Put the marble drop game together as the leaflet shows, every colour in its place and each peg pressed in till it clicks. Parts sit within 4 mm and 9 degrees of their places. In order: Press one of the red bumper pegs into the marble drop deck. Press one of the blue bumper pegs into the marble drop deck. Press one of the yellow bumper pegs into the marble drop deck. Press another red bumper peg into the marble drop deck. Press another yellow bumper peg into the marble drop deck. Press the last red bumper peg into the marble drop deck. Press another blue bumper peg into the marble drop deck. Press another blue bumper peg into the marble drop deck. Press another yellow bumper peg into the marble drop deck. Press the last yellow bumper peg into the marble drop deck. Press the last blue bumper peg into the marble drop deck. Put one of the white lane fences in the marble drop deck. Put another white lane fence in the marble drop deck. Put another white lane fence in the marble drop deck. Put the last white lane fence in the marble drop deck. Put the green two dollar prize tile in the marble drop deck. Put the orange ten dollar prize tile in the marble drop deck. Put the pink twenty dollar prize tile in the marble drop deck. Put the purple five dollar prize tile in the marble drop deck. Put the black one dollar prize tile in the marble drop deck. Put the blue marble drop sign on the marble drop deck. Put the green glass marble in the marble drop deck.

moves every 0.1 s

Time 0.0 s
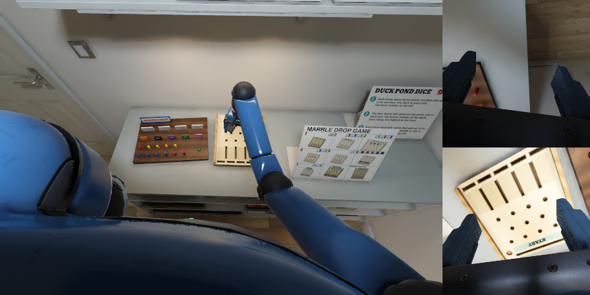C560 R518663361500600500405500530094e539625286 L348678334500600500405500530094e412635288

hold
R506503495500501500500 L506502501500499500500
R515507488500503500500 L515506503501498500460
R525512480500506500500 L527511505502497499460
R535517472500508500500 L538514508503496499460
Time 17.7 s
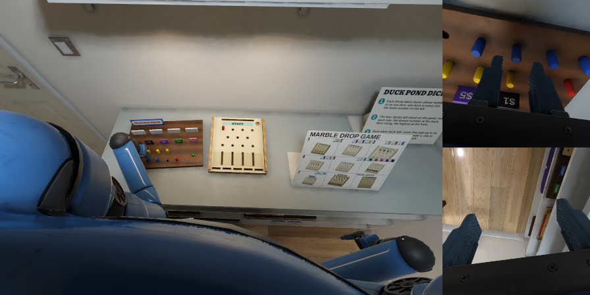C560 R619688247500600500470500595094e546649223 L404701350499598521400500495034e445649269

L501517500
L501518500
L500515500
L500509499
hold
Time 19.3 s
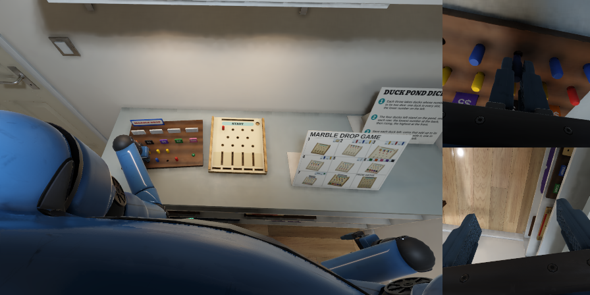C560 R620688247500600500470500595094e546649223 L405704350499598521400500495012e446649269

L530472512499501500500
L542480517
L548489521500501500500
L551494522
L551495521501501499500
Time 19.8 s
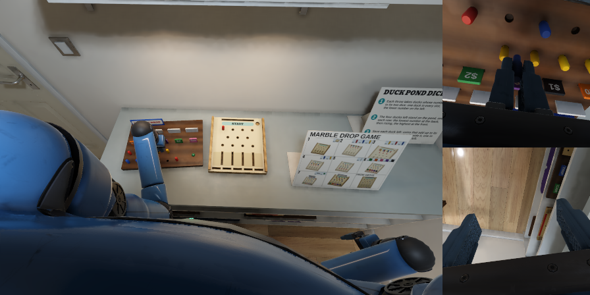C560 R619688247500600500470500595094e546649223 L427694360498598520400499496012e449649271

L551495521501502499500
L551495522
L551495522500501499500
L551495522500501499500
L551496521500502500500
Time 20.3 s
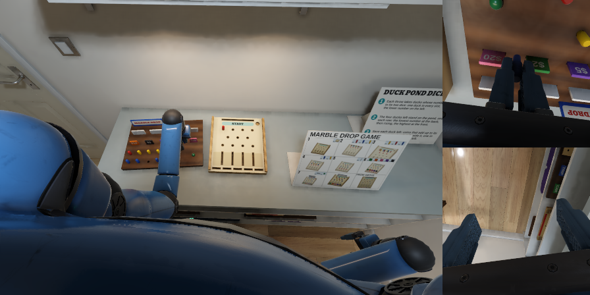C560 R620688247500600500470500595094e546649223 L456692371499598521400500498012e453647280

L551496521
L552495521500501499500
L551495521500502499500
L550495521
L551495521
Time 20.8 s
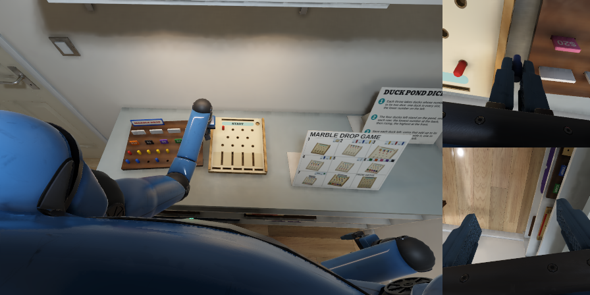C560 R620688247500600500470500595094e546649223 L484690383500598520400499501012e462642295

L551495521500501499500
L551496521
L550497521501502500500
L546500519501502500500
L532506513
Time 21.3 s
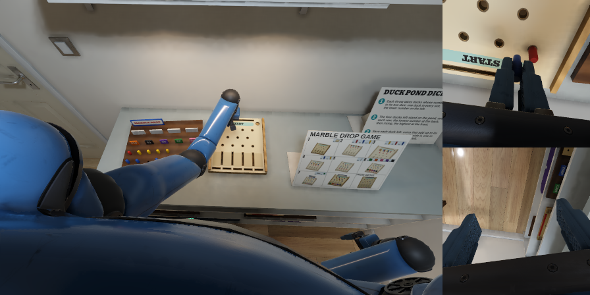C560 R619688247500600500470500595094e546649223 L511689394500598521400499503012e477630310

L516511507
L505508502
L500502500
hold
hold
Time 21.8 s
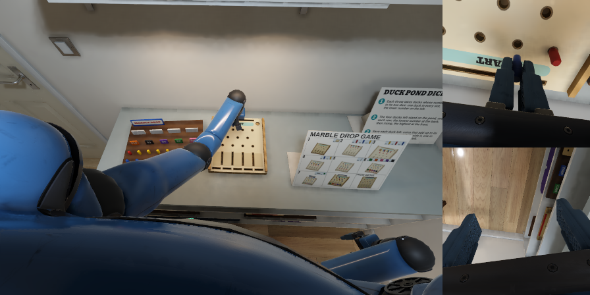C560 R620688247500600500470500595094e546649223 L516692396501598521400500503012e480627313

L500508499500501500500
L500515499
L500515499
L499512499
L499512499
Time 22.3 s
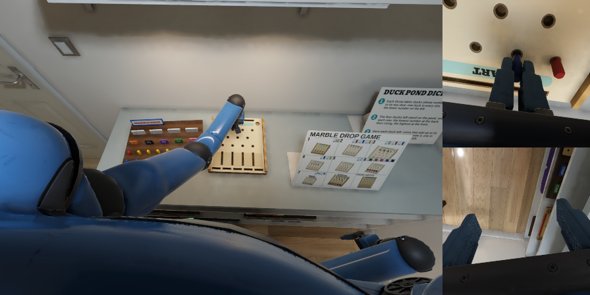C560 R619688246500600500470500595094e546649223 L516698395501598521400500504012e480626313

L500512500
L499514500
L499516500
L499514500499501500500
L499510500
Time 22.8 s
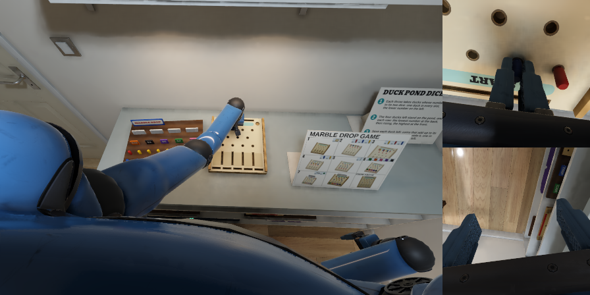C560 R620688247500600500470499595094e546650225 L516702397501598522400500505013e481625316

L499506500
L499502500
L499501500
hold
hold
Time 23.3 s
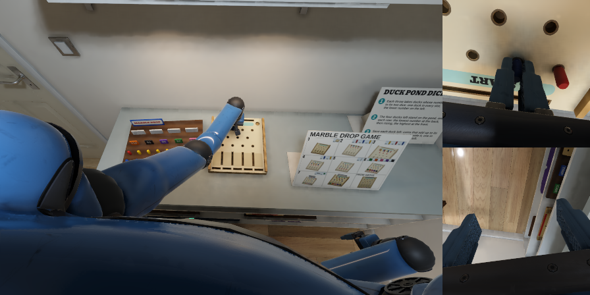C560 R619688247500600500470500595094e546649223 L516701396501598520400500505012e480625314

L500500500
hold
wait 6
L500500500500500500518
hold
hold
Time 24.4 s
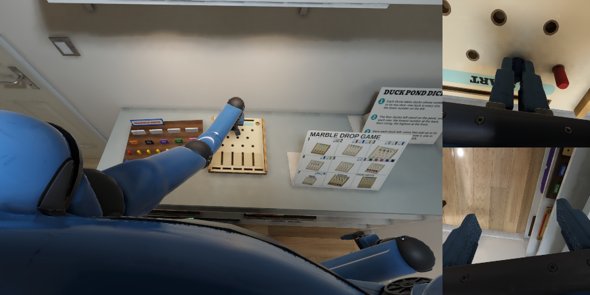C560 R620688247500600500470500595094e546649223 L516701396501598521400500505012e480625314

hold
hold
L500499500
hold
L499493500
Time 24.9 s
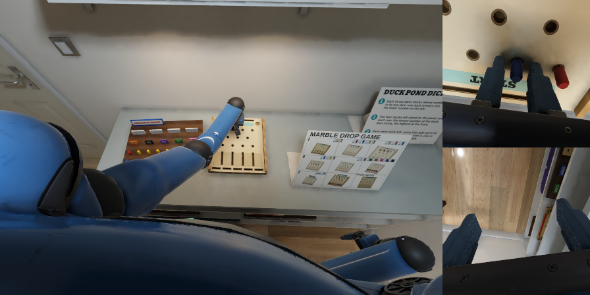C560 R619688247500600500470500595094e546649223 L516701396501598521400500505030e480625314

L498483500500500500504
L487479497500499500500
L471481491501499500500
L458488487502499500500
L451496486503499500500
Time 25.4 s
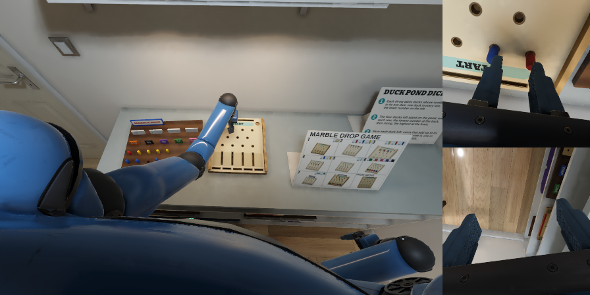C560 R619688246500600500470500595094e546649223 L505692392501597522400500504034e472634306

L449501486503499500500
L449503486503498500500
L449504485502498501500
L450504485502499501500
L450504485503499500500
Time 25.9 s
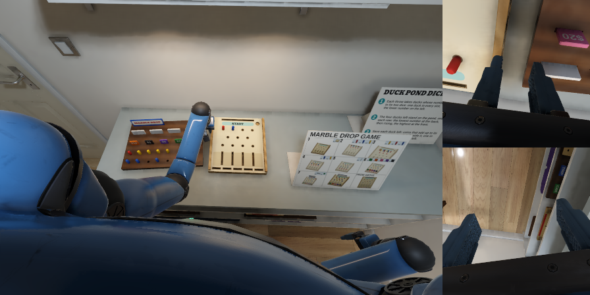C560 R619688247500600500470500595094e546649223 L477693385501596527400500501034e459644291

L450505485503498500500
L450505486503498501500
L450504486503499501500
L451504486503499500500
L451504486502499500500
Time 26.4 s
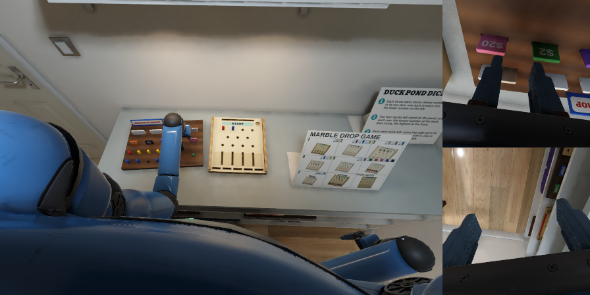C560 R620688247500600500470500595094e546649223 L450696377500594533400501499034e452648278

L450504486502499501500
L450504485502498501500
L450504485503498501500
L450504486503499501500
L451504486502499500500
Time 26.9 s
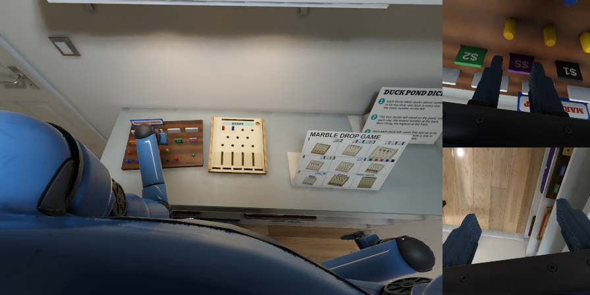C560 R620688247500600500470500595094e546649223 L422698369499593538400500497034e448649271

L452505486502499500500
L460505489502499501500
L473505492501499501500
L485504495501499501500
hold
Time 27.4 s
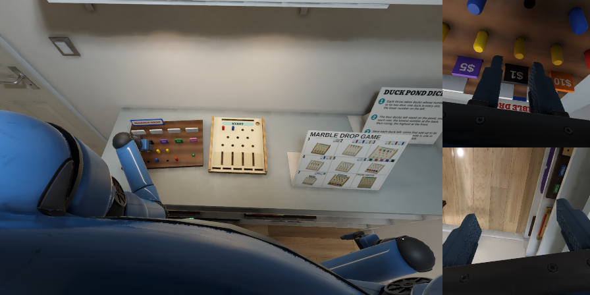C560 R620688247500600500470500595094e546649223 L404701363498591540400500496034e445649271

L499500500
hold
L500500500
L501506500
L501514499
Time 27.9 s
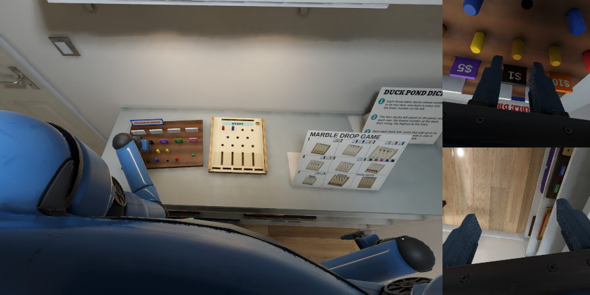C560 R620688247500600500470500595094e546649223 L404702363498591540400500495034e445649271

L500517499500499499500
L500516499
L500511500
L500505500
hold
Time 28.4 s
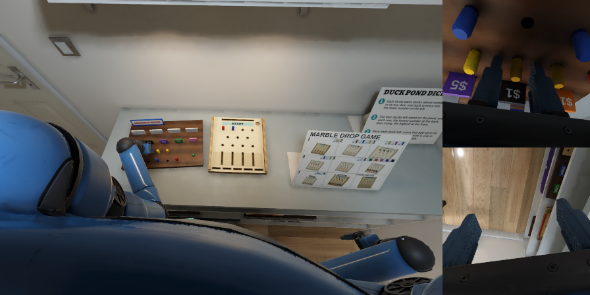C560 R620688247500600500470500595094e546649223 L404709363498591540400501494034e445649271

L500499500500500500466
hold
hold
hold
hold
hold
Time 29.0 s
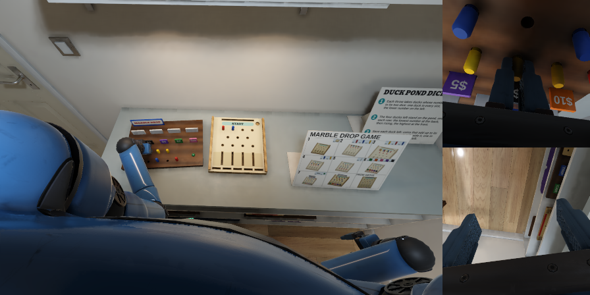C560 R620688247500600500470500595094e546649223 L404709363498591540400501494013e445649271

hold
L500493499
L501481500
L510472503
L524470506500501500500
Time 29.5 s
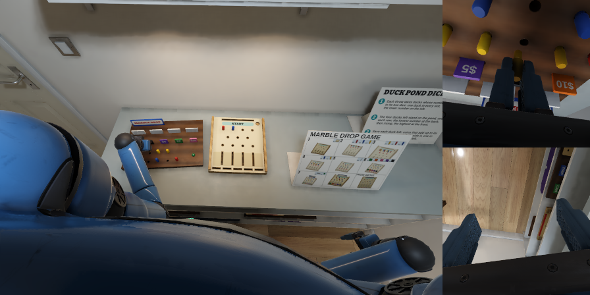C560 R620688247500600500470500595094e546649223 L407700364498591540400500494012e446649270

L538476509
L547486512500502500500
L552492514
L552494514
L552495514
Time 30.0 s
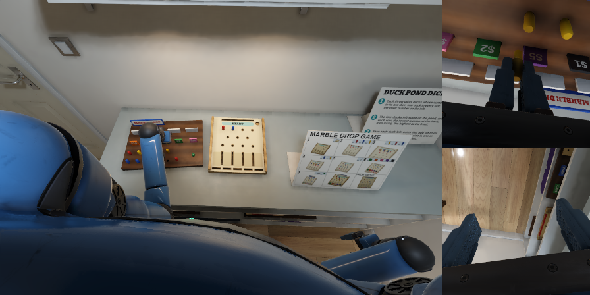C560 R619688247500600500470500595094e546649223 L433693371498592540400500496012e450649269

L552495514500501500500
L553495514500502500500
L553496513
L553496513500501499500
L552495514500502499500
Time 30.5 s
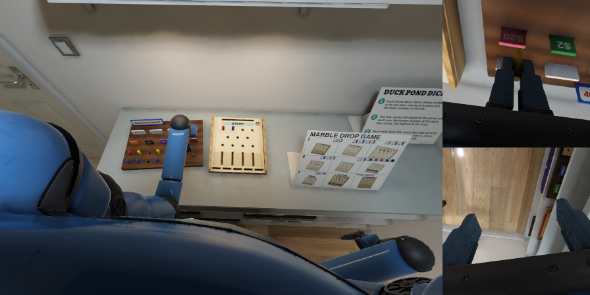C560 R619688247500600500470500595094e546649223 L462691378499592540400500498012e453648275

L552495514
L553495513
L552495513501502499500
L552495514
L553495514500501500500
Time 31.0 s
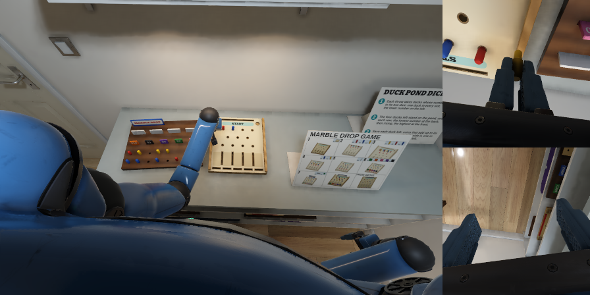C560 R620688247500600500470500595094e546649223 L492689386500591541400500501012e462645286

L552495513500501500500
L552496513500502499500
L553497513
L552498513500501500500
L550500513500501500500
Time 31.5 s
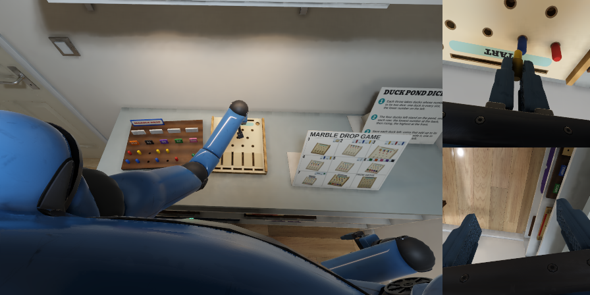C560 R620688247500600500470500595094e546649223 L520687393501591541400500503012e476636300

L539505510
L523510505500501499500
L509510502
hold
hold
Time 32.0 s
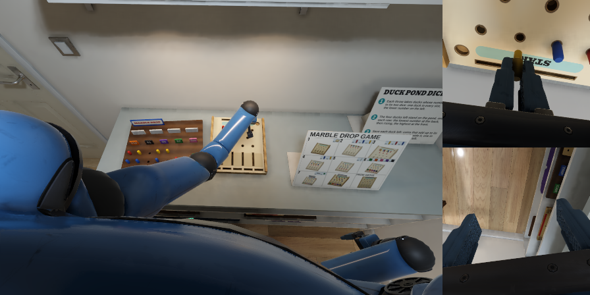C560 R620688247500600500470500595094e546649223 L530691396502591541400501504012e484630306

hold
L500501500
L500508500500501501500
L500514500
L500514500
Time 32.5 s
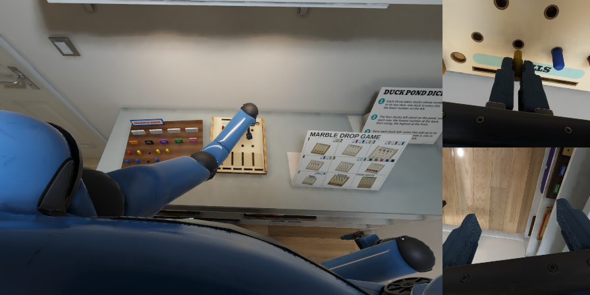C560 R619688247500600500470500595094e546649223 L529695396501591540400500505012e484630306

L500512500
L500512500
L500513500
L499514500
L499515500
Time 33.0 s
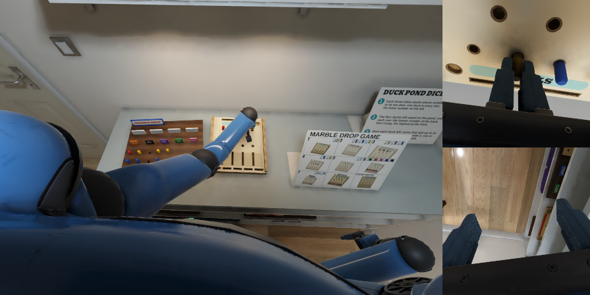C560 R620688247500600500470500595094e546650225 L530700397502591541400500505012e485628309

L499514500500500500500
hold
L499506500
L499502500
L499501500
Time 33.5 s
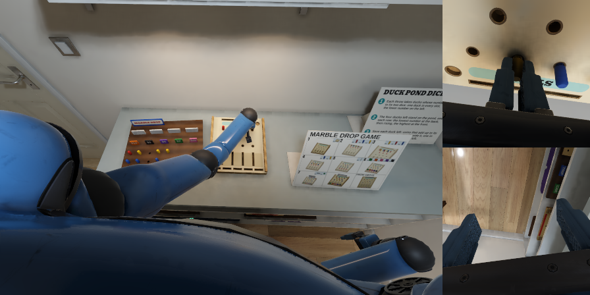C560 R619688247500600500470500595094e546649223 L530701396502591541400500505012e485629307

hold
hold
L500499500
hold
hold
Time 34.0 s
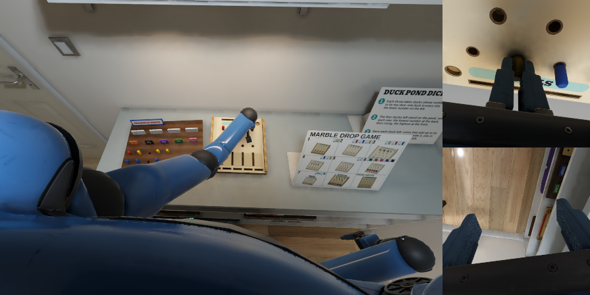C560 R619688246500600500470500595094e546649223 L530701395502591541400500505012e485629307

hold
L500500500500500500518
hold
hold
hold
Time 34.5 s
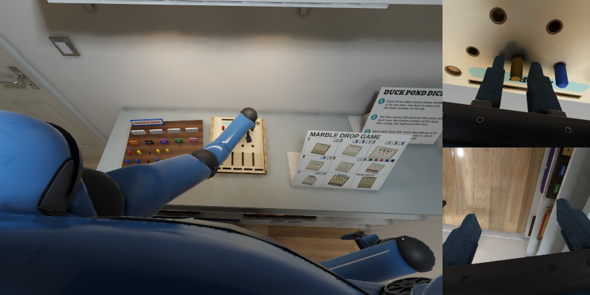C560 R620688247500600500470500595094e546649223 L530701396502591541400500505030e485628307

L500499499
L499491499
L497481499500500500504
L483479497
L466482493500499500500
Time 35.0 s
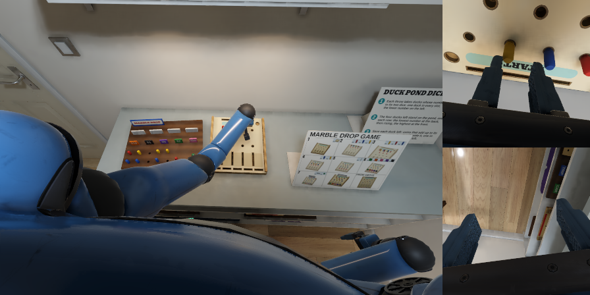C560 R619688247500600500470500595094e546649223 L524693394502591541400500504034e482632304

L454490490
L449496489500499500500
L447500488
L447502488500499500500
L448503489
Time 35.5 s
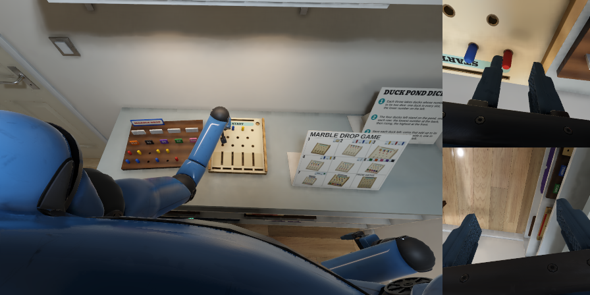C560 R620688247500600500470500595094e546649223 L497692388502591541400500503034e467643292

L449502489500499501500
L448502489500498501500
L448503488
L448504488
L449504488500499500500
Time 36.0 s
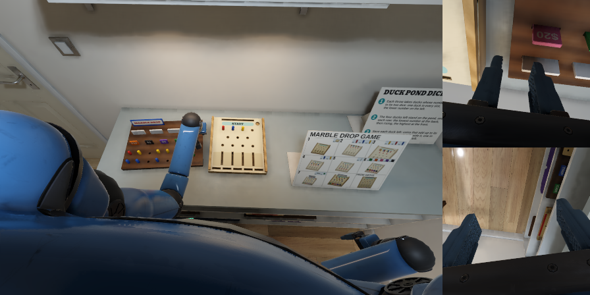C560 R620688247500600500470500595094e546649223 L468693382501591541400500501034e456647280

L449504489
L449504489500499501500
L448503489500498501500
L448503488
L449503488
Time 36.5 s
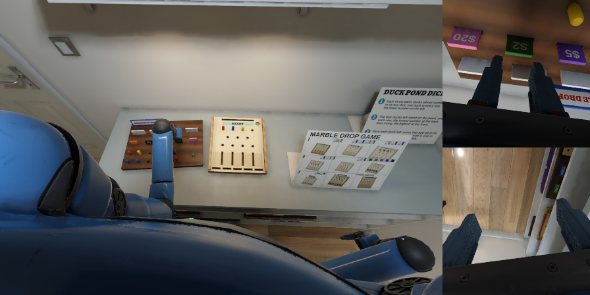C560 R619688247500600500470500595094e546649223 L440695375500591541400500499034e451649273

L449504488500499500500
L448503489
L448503489499499501500
L448503489499498501500
L449503488
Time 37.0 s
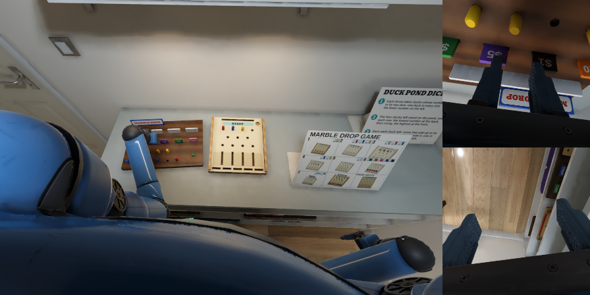C560 R620688247500600500470500595094e546649223 L411697369499591541400500497034e446649273

L449504488
L448503489500499501500
L449503489
L451503489500499500500
L461504491500499500500
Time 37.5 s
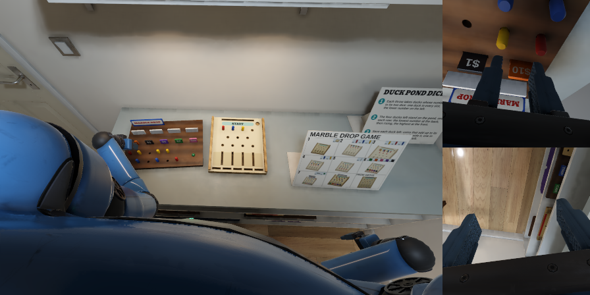C560 R620688247500600500470500595094e546649223 L384699363499591541400500496034e437647278

L474505493
L487503496500499501500
L496501499
hold
hold
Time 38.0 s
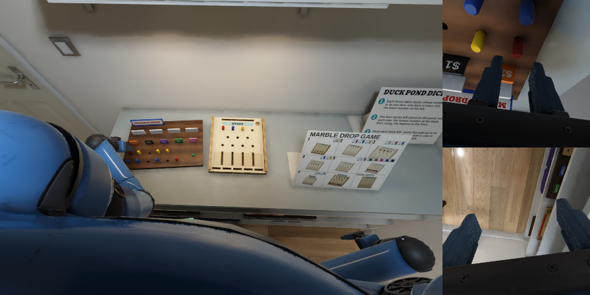C560 R619688247500600500470500595094e546649223 L378701362498591541400500495034e433646279

hold
hold
L500509500
L500517499
L501519499
L501516500
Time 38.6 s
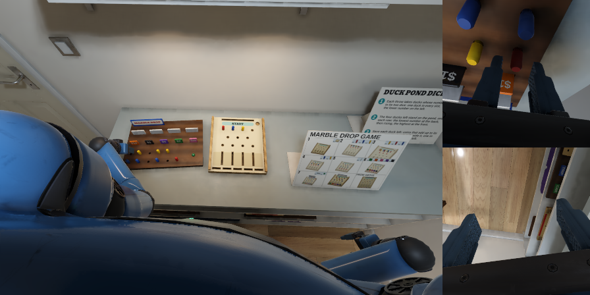C560 R620688247500600500470500595094e546649223 L379707362498591541400500495034e434646279

L500509500
hold
hold
L500500499500500499466
hold
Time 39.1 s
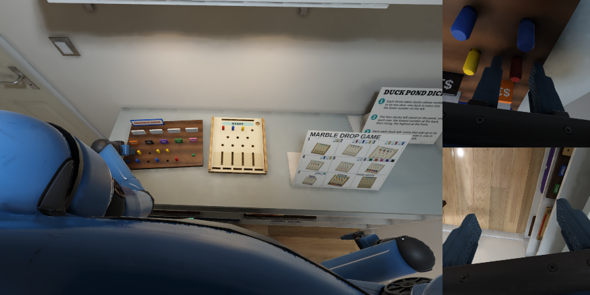C560 R620688247500600500470500595094e546649223 L379709362498591541400500495034e433646279

hold
hold
hold
hold
L501497500
